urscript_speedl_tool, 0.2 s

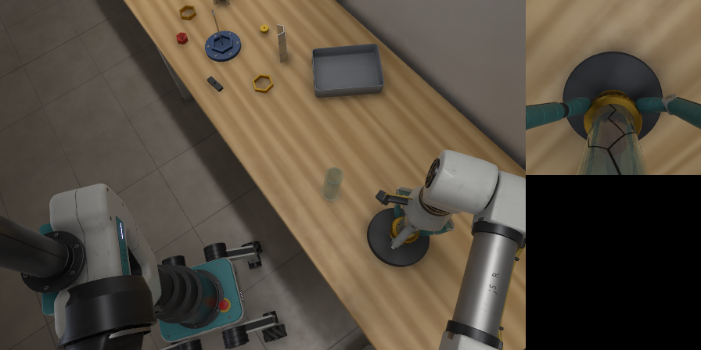R 230 803 193, 0 100 0, 68 0 73, 53, tips 0 -33 199, 28 17 199, -29 17 199. Base. Camera 881, -10 92 38, 99 11 0

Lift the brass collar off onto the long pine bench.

speedl(in_tool([0.000, 0.001, -0.113, 0.00, 0.00, 0.00]), a=5)
rq_move(200)
set_thumb([0.000, 0.000, 0.000])
set_index([0.000, 0.000, 0.000])
set_middle([0.000, 0.000, 0.000])
set_base([0.000, 0.000, 0.00])
